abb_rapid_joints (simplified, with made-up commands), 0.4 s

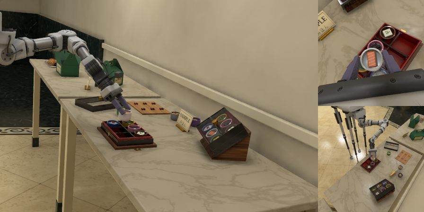R joints -31 100 99 122 128 52 -66, 712 -310 111, 52 -48 -70, -68 -73 0, 55. Torso joints 608. Base. Camera 99 -1708 543, 47 85 -25, 88 -46 11
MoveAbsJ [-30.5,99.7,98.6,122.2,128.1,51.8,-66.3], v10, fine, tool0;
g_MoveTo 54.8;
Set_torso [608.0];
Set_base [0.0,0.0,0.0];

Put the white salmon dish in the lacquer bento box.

MoveAbsJ [-24.9,98.5,98.9,124.1,131.0,54.9,-70.2], v150, fine, tool0;
g_MoveTo 45.2;
Set_torso [606.8];
Set_base [0.1,0.0,0.0];
